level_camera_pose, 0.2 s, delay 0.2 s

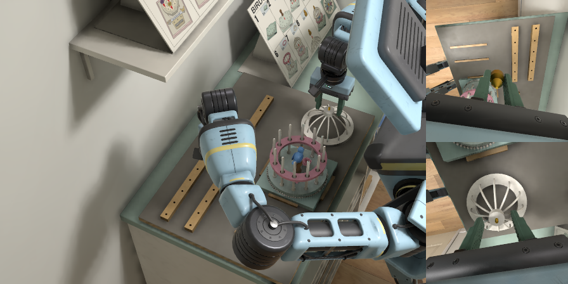R 248 1292 1186, 0 100 0, -88 0 48, 52. L -46 1152 885, 0 100 0, -68 0 73, 24. Base. Camera 2196, -5 77 64, 100 6 0
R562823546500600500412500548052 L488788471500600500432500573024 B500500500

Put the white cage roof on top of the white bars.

R562825547500600500412500548052 L488788471500600500432500573000
